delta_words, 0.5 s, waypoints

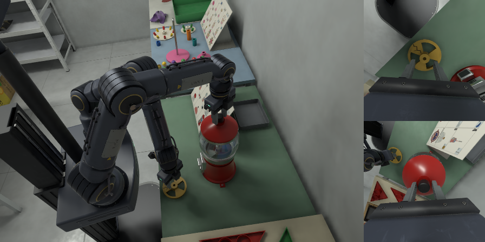R 71 679 596, 0 100 0, 72 0 69, 40. L -139 982 503, 0 100 0, 63 0 77, 48. Base. Camera 1050, -8 75 65, 99 10 0

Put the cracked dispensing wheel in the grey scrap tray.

R right 0 ccw 63 L right 0 B500500500
